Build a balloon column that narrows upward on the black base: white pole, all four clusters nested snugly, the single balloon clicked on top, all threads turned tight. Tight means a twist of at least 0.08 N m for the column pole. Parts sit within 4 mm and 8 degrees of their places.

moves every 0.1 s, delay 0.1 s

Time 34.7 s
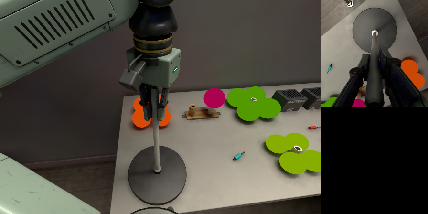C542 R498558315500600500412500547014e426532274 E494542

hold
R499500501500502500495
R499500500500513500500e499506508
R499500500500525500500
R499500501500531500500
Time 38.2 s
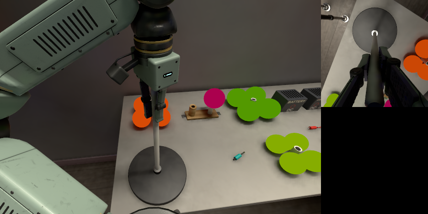C542 R499559315500600500445500584014e425541285 E494542

R498499501500500500514
hold
hold
R500500500
R501500500500497500500
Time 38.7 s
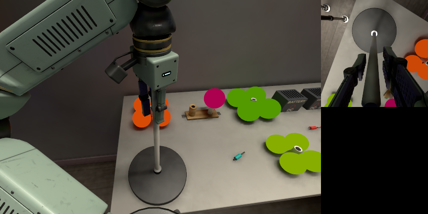C542 R498558315500600500445500584028e425541285 E494542

R500500500500478500500e500484481
R500500500500461500500
R500500499500469500500
R500500500500487500500
hold
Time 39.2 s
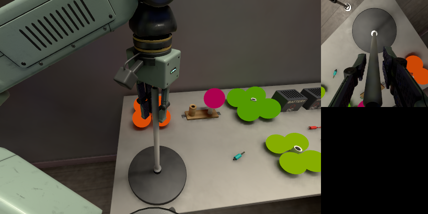C542 R498558315500600500417500556028e425534276 E494542

R500500500500500500482
hold
hold
hold
hold
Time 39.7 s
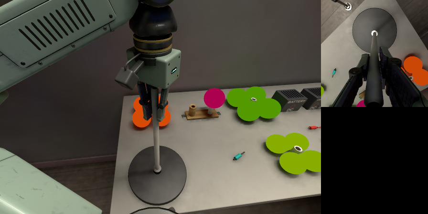C542 R498558315500600500417500556014e425534276 E494542

hold
hold
R499500501500500500495
R499500501500503500500
R499500501500516500500e499508509
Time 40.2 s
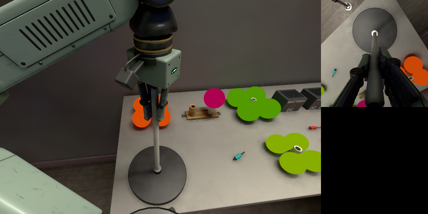C542 R498558315500600500417500556014e425534276 E494542

R499500501500527500500
R499500501500522500500
hold
hold
hold
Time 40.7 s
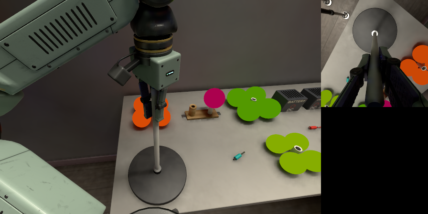C542 R498558315500600500435500576014e425538282 E494542

R499500501500500500514
hold
hold
hold
hold
hold
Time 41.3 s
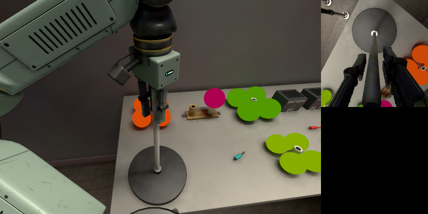C542 R498558315500600500435500576028e425538282 E494542

R500500500500489500500
R500500500500467500500e501478474
R499500500500462500482
R499499499500478500500
R500500500500494500500
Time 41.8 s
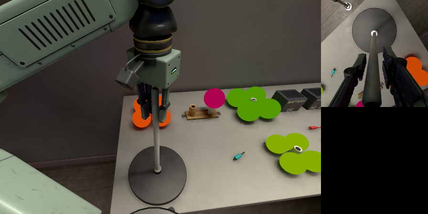C542 R498559315500600500412500547027e425532274 E494542

hold
hold
hold
hold
R499500501501500500496
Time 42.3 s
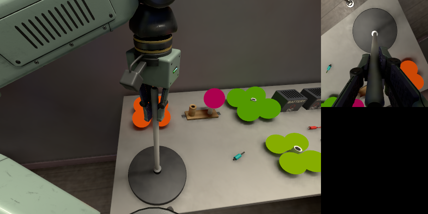C542 R498559315500600500411500545014e426531273 E494542

R499500501501507500505
R499500501500519500500e498511513
R499500501500529500500
R499500501500532500500
R499500501500525500500e500515518
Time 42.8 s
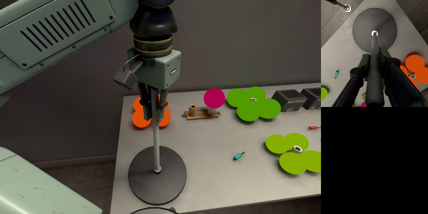C542 R498559315500600500423500564014e425536278 E494542

R499500501500513500500
hold
hold
R499500501500501500514
hold
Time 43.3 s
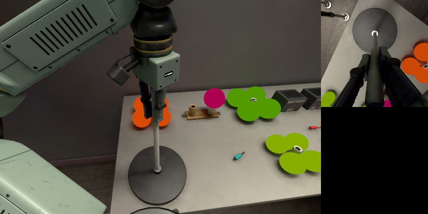C542 R498559315500600500439500579014e425539283 E494542

hold
hold
hold
hold
R500500500500496500500
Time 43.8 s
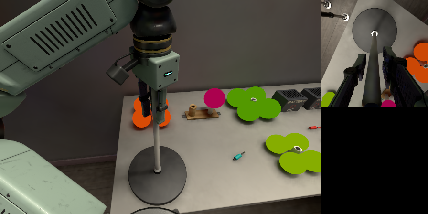C542 R498559315500600500440500580028e425539283 E494542

R500500500500478500500
R500499500500461500500e502475470
R500499500500469500500
hold
R500501500500498500500
